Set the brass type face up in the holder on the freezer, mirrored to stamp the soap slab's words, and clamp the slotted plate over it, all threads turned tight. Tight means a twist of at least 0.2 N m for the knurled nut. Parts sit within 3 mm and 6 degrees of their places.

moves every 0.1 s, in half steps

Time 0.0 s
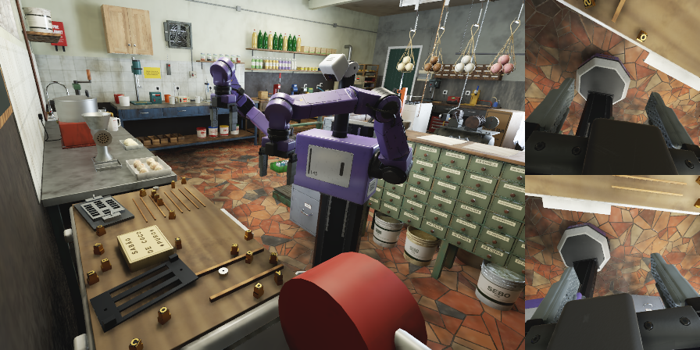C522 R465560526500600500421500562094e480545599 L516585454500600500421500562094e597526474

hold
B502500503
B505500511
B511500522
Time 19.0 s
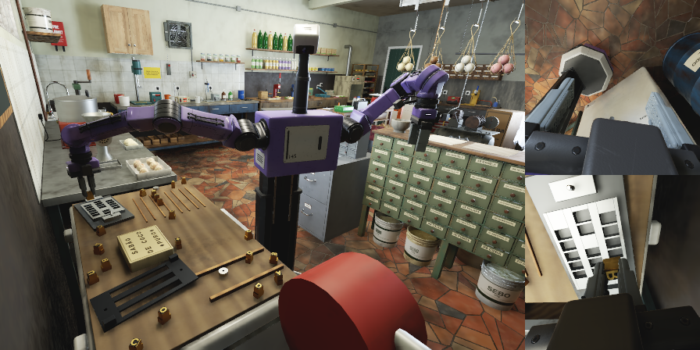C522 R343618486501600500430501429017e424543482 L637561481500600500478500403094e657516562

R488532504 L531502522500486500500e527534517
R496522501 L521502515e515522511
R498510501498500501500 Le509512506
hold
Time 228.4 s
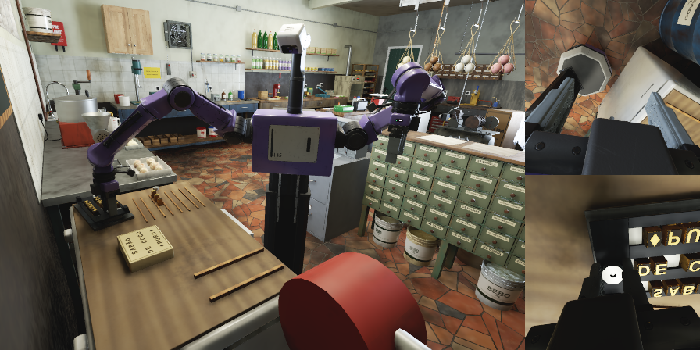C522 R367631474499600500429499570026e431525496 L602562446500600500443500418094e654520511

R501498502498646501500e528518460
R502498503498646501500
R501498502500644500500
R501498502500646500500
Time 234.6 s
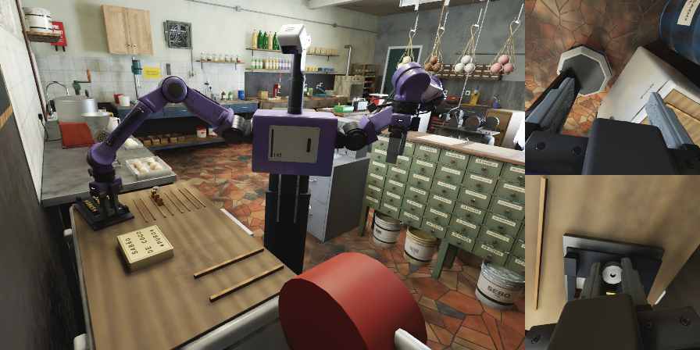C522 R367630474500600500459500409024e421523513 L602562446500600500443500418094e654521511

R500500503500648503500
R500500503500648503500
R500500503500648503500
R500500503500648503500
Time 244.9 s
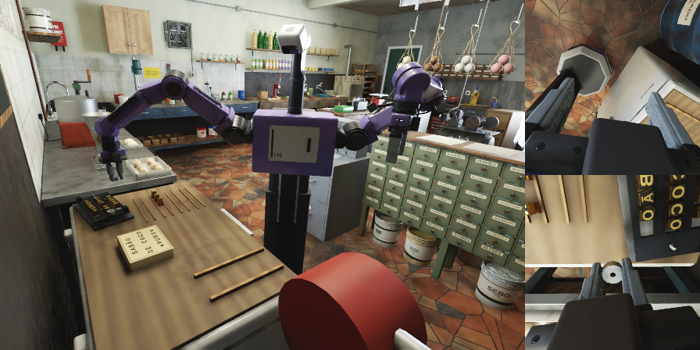C522 R348617522501600500437501422025e420520520 L602562446500600500443499418094e654521511

R396514415498392501500
R417524434497420502500
R442530455498446504500
R469532478498472504500
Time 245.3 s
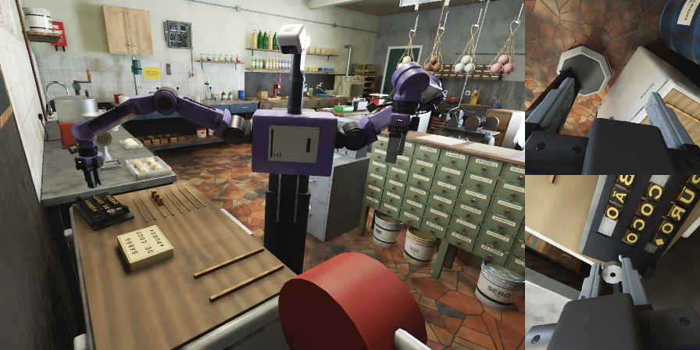C522 R334620511501600500481501402025e410535523 L602562446500600500443500418094e654521511

R487530489498486501500
hold
R499512498
hold
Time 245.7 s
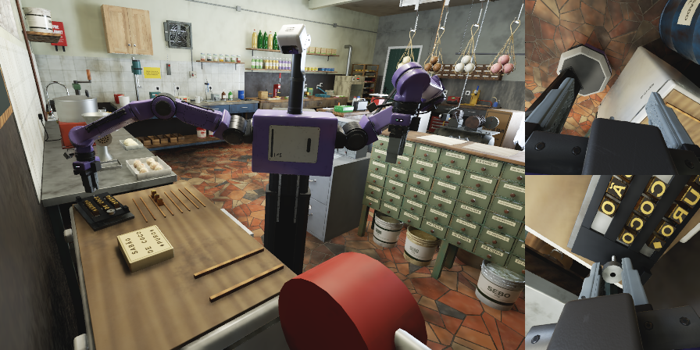C522 R332624509500600500490500400025e408539524 L602562446500600500443500418094e654521511

hold
hold
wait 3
R502498499
hold
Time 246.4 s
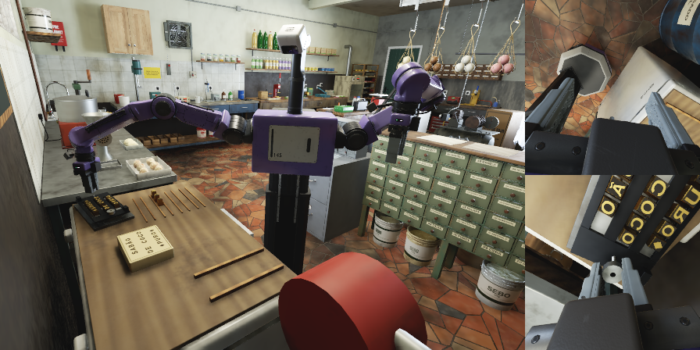C522 R332625509500600500490500401025e408539524 L602562446500600500443500418094e654521511

hold
hold
hold
R502502499
R502506499
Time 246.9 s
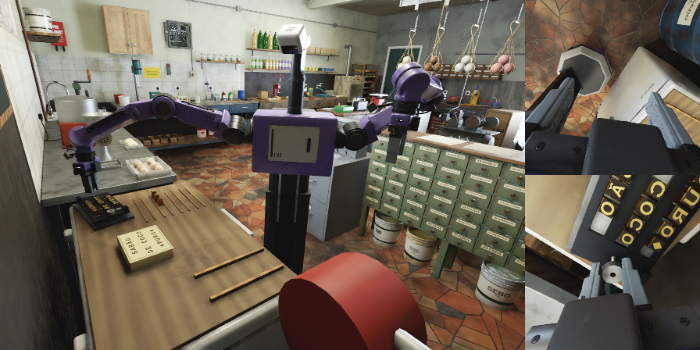C522 R332625509500600500490500401025e408539524 L602562446500600500443500418094e654521511

R503512498
R503514498500502500500
R503514498
R500512497
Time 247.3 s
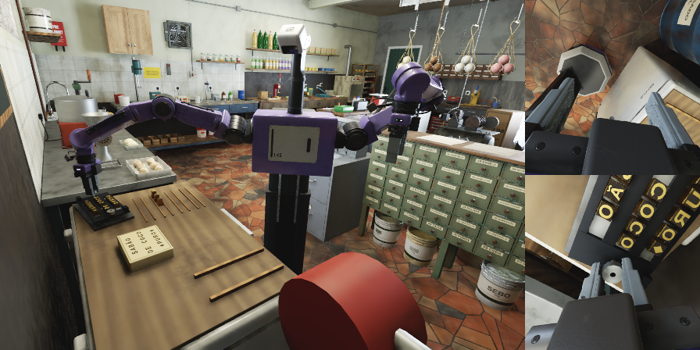C522 R332627508500600500489500401025e408539523 L602562446500600500443500418094e654521511

R500512500
R500514500
R500514500
R500514500
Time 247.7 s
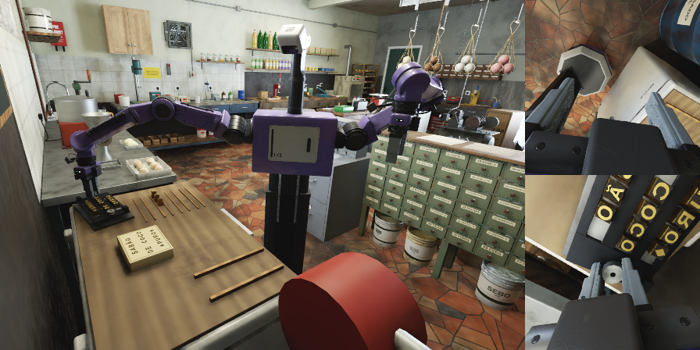C522 R332629508500600500489500401025e408541523 L602562446500600500443500418094e654521511

R500510500
hold
R500500500
hold
hold
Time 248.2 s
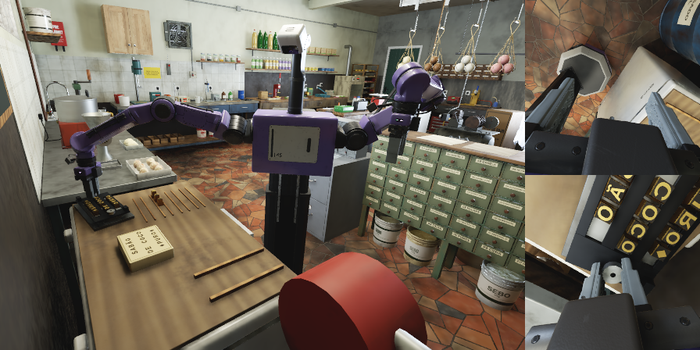C522 R332630508500600500489500401024e408541523 L602562446500600500443500418094e654521511

hold
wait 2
R500500500500510500500
R500500500498534501500
R500502500500564500500
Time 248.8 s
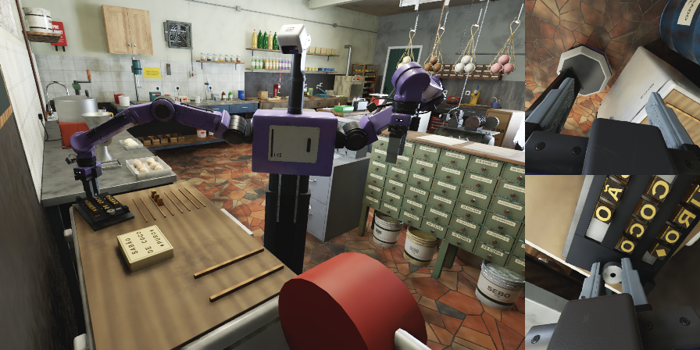C522 R332630508500600499484499401024e408541523 L602562446500600500443500418094e654521511

R500502500500600500500
R500502500500624500500
R500502500500638500500
R500502500500644500500
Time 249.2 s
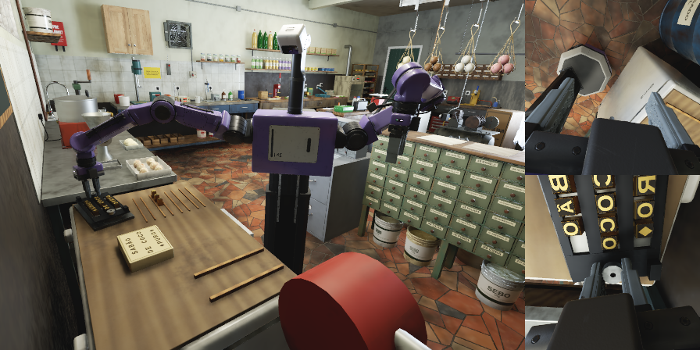C522 R332630508500600499437500422024e408542520 L602562446500600500443500418094e654521511

R500502500500644500500
R500502500500646500500
R500502500500646500500
R500502500499646498500
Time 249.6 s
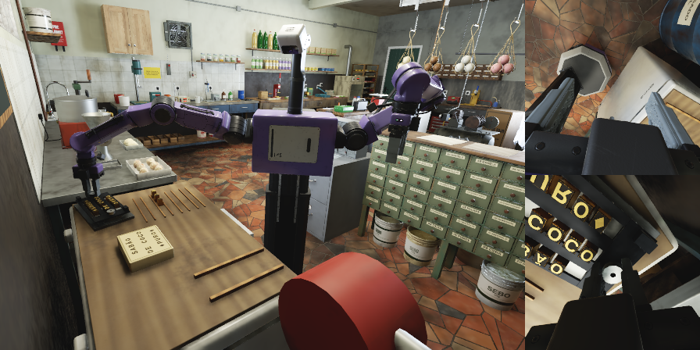C522 R332630508500600499400500502024e409542517 L602562446500600500443500418094e654521511

R500502500499646498500
R503502500499644498500
R503502500499644498500
R503502500499646498500
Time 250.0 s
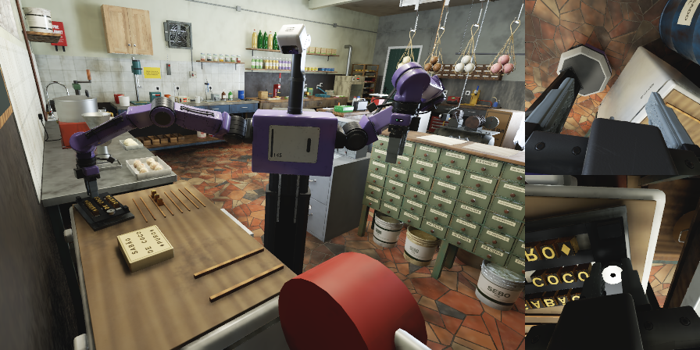C522 R332630508499600500433500574024e410543514 L602562446500600500443500418094e654521511

R503502500499646498500
R503502500499646498500
R503502500499646498500
R502502499499646498500
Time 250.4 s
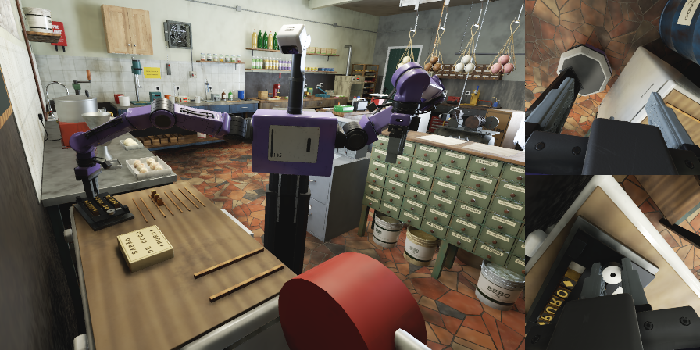C522 R332630508499600500508500600024e411544512 L602562446500600500443500418094e654521511

R502502499499646498500
R502502499497644500500
R502502499497644500500
R502502499497644500500
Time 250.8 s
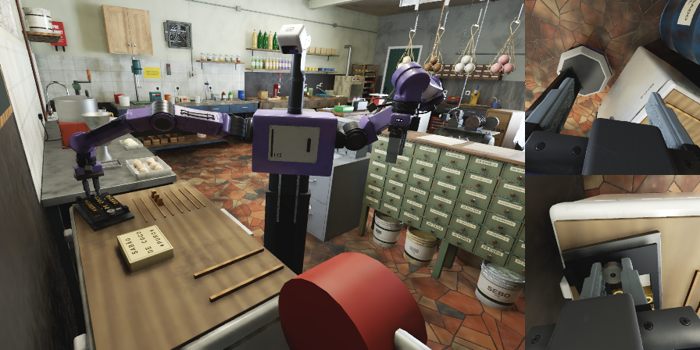C522 R332630508500600500578500562024e411546510 L602562446500600500443500418094e654521511

R502502499497646500500
R502502499497646500500
R502502499497646500500
R500502497499632498500
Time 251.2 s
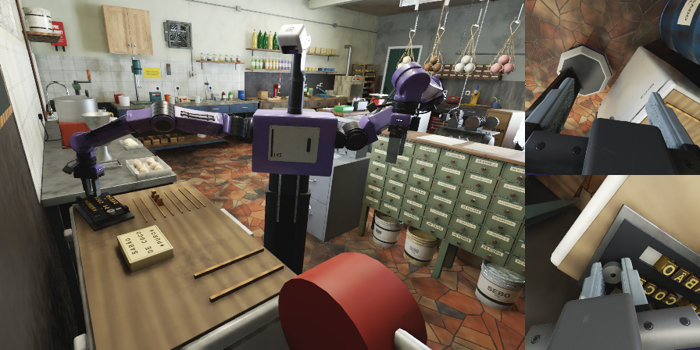C522 R332630508500600500599500486024e411547509 L602562446500600500443500418094e654521511

R500500497499602498500
R500500497500566500500
R500500497500534500500
hold
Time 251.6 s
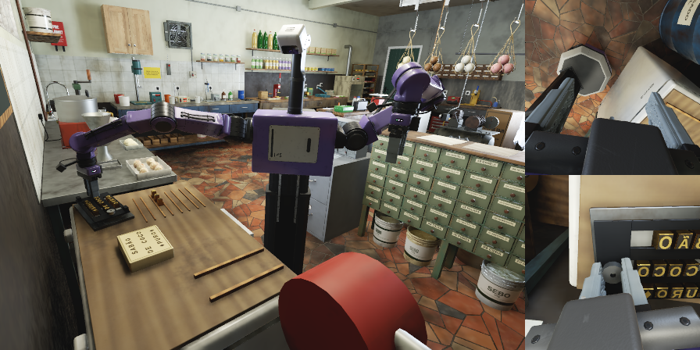C522 R332630508500600500582500442024e411547508 L602562446500600500443500418094e654521511

hold
hold
hold
R500502497500500500510
R500502497500500500505
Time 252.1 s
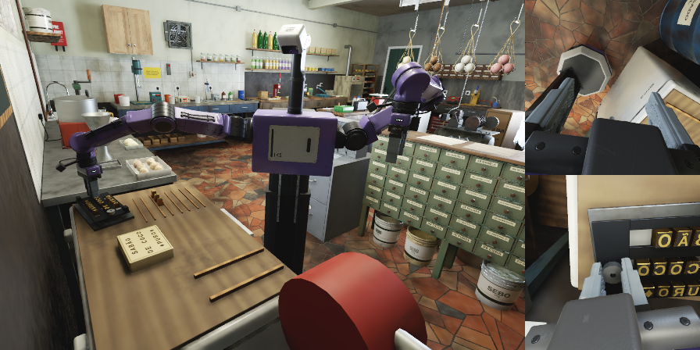C522 R332630508500600500580500441032e411547508 L602562446500600500443500418094e654521511

hold
hold
R501498502500490500500
R500498503500466500500
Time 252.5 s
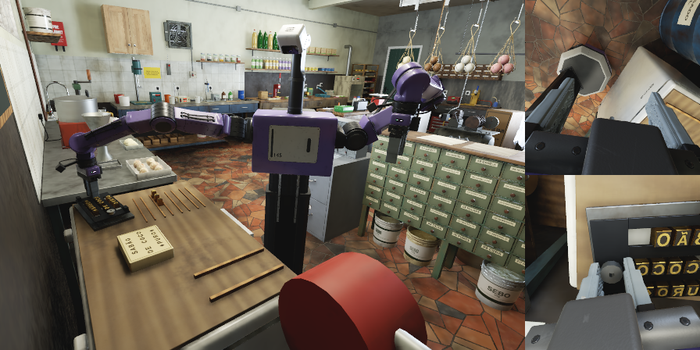C522 R332630508500600500581500441029e412547508 L602562446500600500443500418094e654521511

R501498502500434500500
R500500500500400500500
R500500500500374500500e499494508
R500500500500362500500
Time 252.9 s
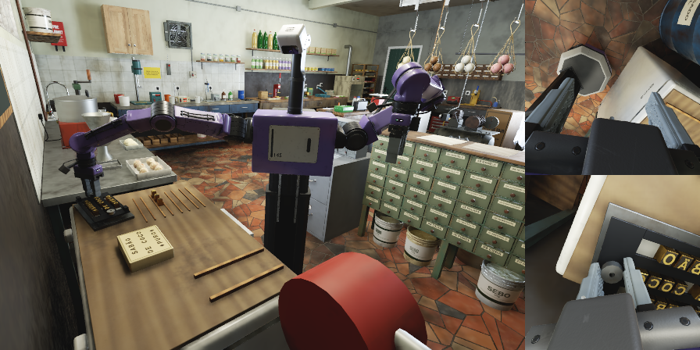C522 R332630508500600500599500484029e411546509 L602562446500600500443500418094e654521511

R500500500500356500500
R500500500500356500500
R500500500500354500500
R501500502500354500500e497492512
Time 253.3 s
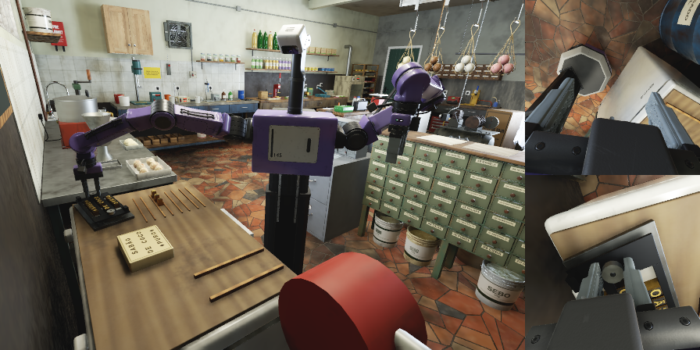C522 R332630508500600500580500560029e410545511 L602562446500600500443500418094e654521511

R500500500500354500500
R500500500500354500500
R500500500500356500500
R500500500500356500500
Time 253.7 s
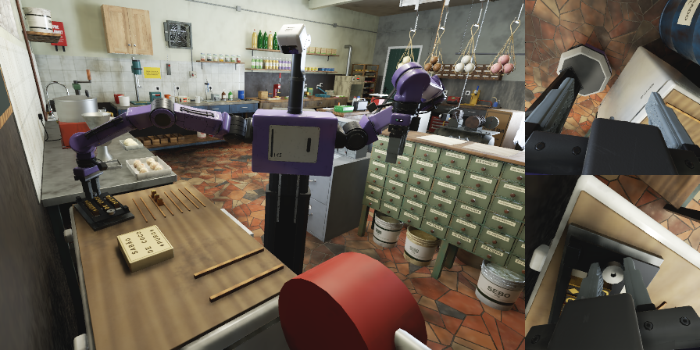C522 R332630508500600500511500599029e410544514 L602562446500600500443500418094e654520511

R500500500500354500500
R500498500498354501500
R500498500498354501500e497492517
R502500499498356501500
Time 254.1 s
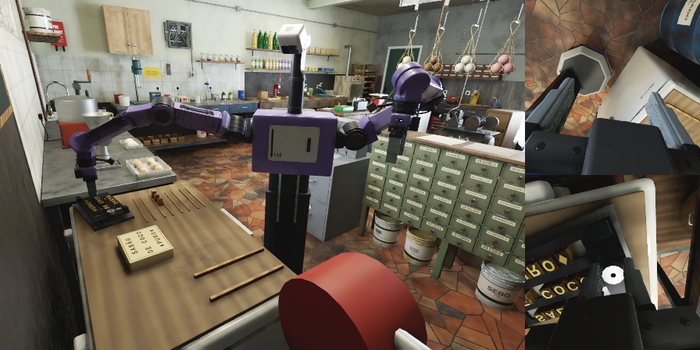C522 R332630508500600499435501576029e409542518 L602562446500600500443500418094e654520511

R500500500501354502500
R500500500501354502500
R500500500501354502500
R501500502501356502500
